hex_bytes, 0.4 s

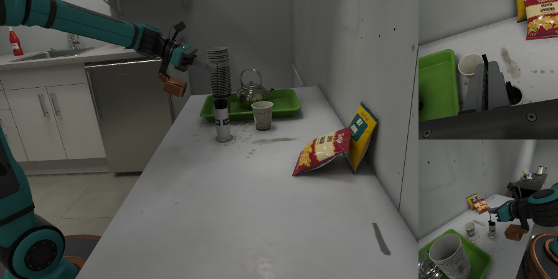R -12 204 1062, 87 45 -21, -23 -1 -97, 3. Camera 431, -4 38 92, 99 11 0

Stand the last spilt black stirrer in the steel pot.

6D387F89B7F388E816FF1
